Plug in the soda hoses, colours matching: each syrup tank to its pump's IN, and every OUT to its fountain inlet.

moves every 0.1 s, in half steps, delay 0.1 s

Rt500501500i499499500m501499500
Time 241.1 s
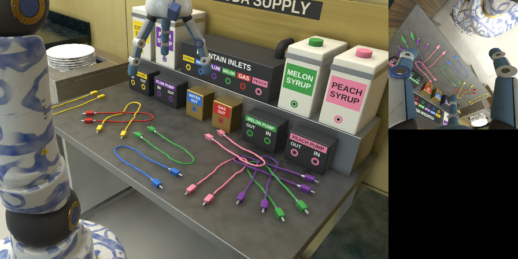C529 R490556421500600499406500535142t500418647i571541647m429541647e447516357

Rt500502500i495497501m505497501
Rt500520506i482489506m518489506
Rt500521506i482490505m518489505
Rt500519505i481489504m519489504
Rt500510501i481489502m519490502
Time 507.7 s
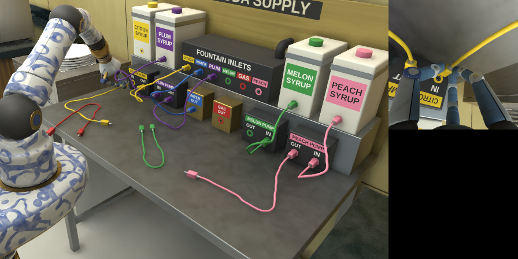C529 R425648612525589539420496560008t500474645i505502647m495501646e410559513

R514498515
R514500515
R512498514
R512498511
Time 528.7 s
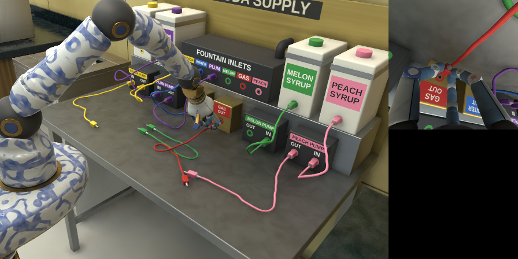C529 R518647528529586542422496562009t500473646i500501645m491501648e456542455

R512500517
R510500513
R510500513
R510500513
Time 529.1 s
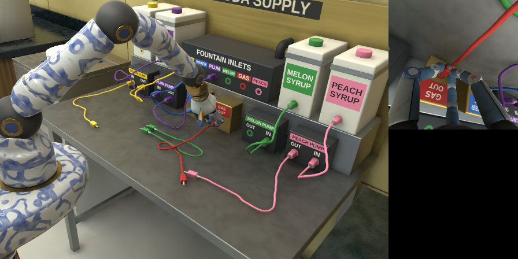C529 R521647531529586542422496562009t500473646i500501645m491501648e458544456

R510500513
R511498516
R514498521t500522491i476485478m534485473
R516500522t500524489i473484474m536483469
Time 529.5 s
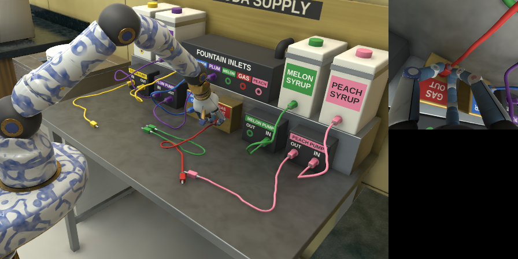C529 R523647533529586542422496562008t500473645i500501645m491501648e459546458

R515500524t500527487i470482470m538482465
R513502522
hold
R510500517
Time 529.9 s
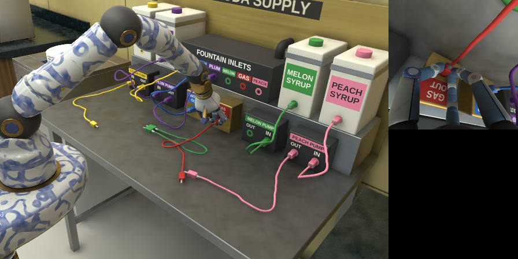C529 R524647534529587541422496563008t500473646i501500645m492501648e460548460

R504500508
R498498499
R498498499
hold
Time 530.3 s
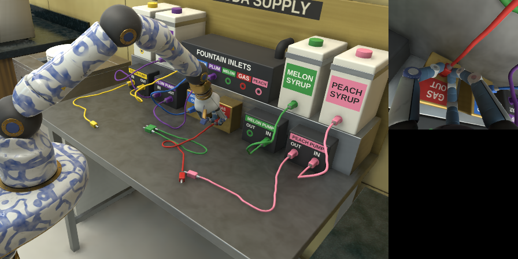C529 R524647534529586542422496562008t500473646i501500645m492501648e459547459

hold
R500498503500498500500t500489500i501501499m506501496
Rt500484499i508505502m500504499
hold
Rt500489500i506504502
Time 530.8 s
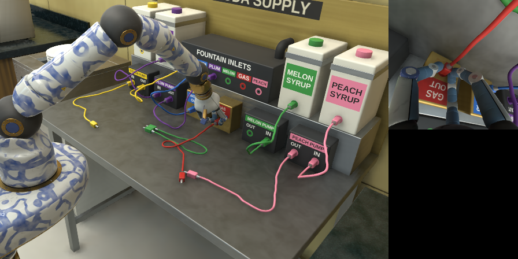C529 R524647535529586542421496562015t500466645i503501645m491502648e459547459

Rt500501501
Rt500506501
Rt500507501
hold
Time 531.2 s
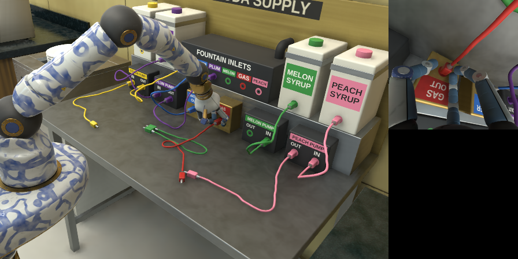C529 R524647534529586542421496562024t500460646i509505647m492504647e460547459

hold
hold
R491482496
R481464488500504503500
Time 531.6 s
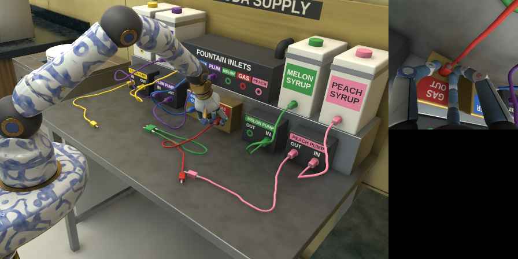C529 R524647534529586542421496562021t500464646i509505647m492504647e459547459

R471456476502522511500
R466460465502540524500
R466468455502554531500
R470480450500562533500
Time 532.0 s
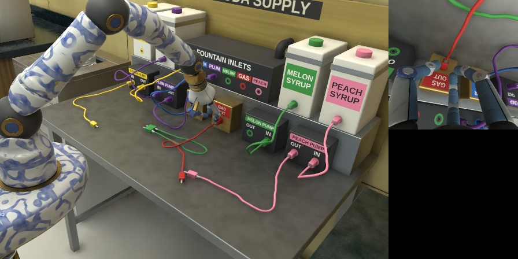C529 R518638528527589537437487576021t500464646i509505647m492505647e453539457

R477494448499566532500
R483502447499568532500
R489504449498568529500
R492504451496570525500
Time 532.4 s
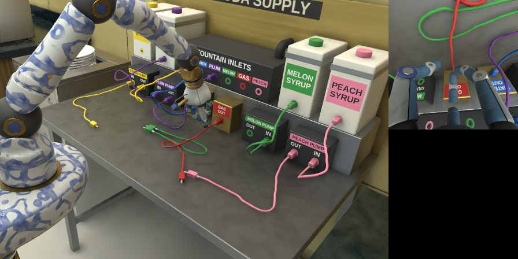C529 R513637516522594525484478596021t500464646i509505647m492505647e445534459

R493508452496570522500
R495508451494572521500
R496508449494572518500
R495510451494572515500
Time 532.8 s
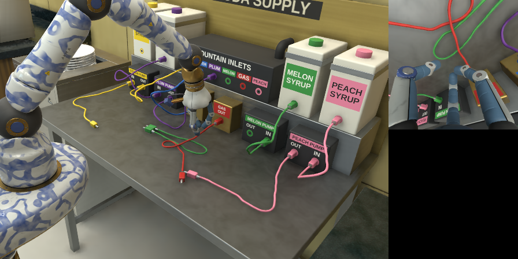C529 R511639505516598512539482591021t500464646i509505647m492505647e442533462

R496510449490572513500
R497510448490572510500
R497512445490572507500
R495514436488570506500
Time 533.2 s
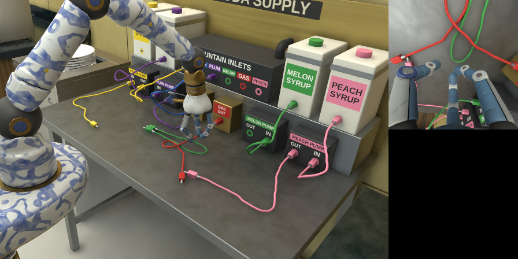C529 R510641494511599499581492558021t500464646i509505647m492505647e441533466

R495518426489564504500
R497520415492554501500
R496522399493532500500
R496522389496512499500
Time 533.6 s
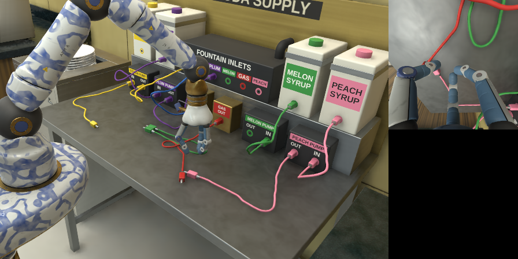C529 R509645477506599488598496519021t500464646i509505647m492505647e442534468

R497522398
R497518415
R498514443
R499508464
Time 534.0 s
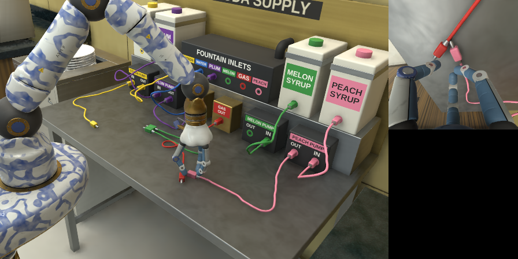C529 R508649456506599487599496516021t500464646i509505647m492505647e443533461

R499504484
hold
hold
hold
R494498515494504501500
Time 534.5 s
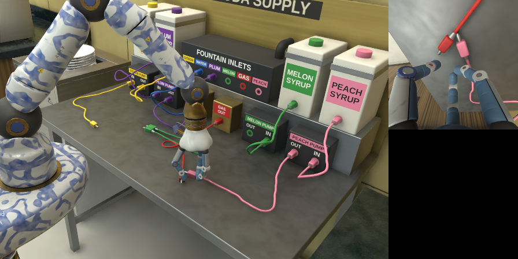C529 R508650453506599487599496517021t500464646i509505647m492505647e444533459

R489496532487508500500
R482496547476510499500
R480500553468514499500e481524588
R479504554466516499500
